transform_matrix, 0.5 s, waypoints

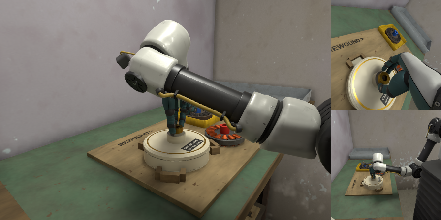R 433 -347 101, 1 0 -100, 11 -99 0, 35, tips 14 21 125, 24 71 126, 6 71 125, -10 43 56, -22 42 51. Base. Camera 231 122 295, 42 -86 -29, -90 -43 -3
matrix: 0.994 0.112 0.008 0.433 0.112 -0.994 -0.002 -0.347 0.008 0.003 -1.000 0.101; gripper: 0.035; thumb: 0.014 0.021 0.125; index: 0.024 0.071 0.126; middle: 0.006 0.071 0.125; ring: -0.010 0.043 0.056; little: -0.022 0.042 0.051
base: 0.000 0.000 0.000

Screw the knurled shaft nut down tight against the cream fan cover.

matrix: 0.459 0.889 -0.003 0.431 0.889 -0.459 0.001 -0.347 0.000 -0.003 -1.000 0.101; gripper: 0.040; thumb: 0.015 0.019 0.125; index: 0.024 0.074 0.126; middle: 0.006 0.074 0.125; ring: -0.010 0.041 0.064; little: -0.021 0.039 0.057
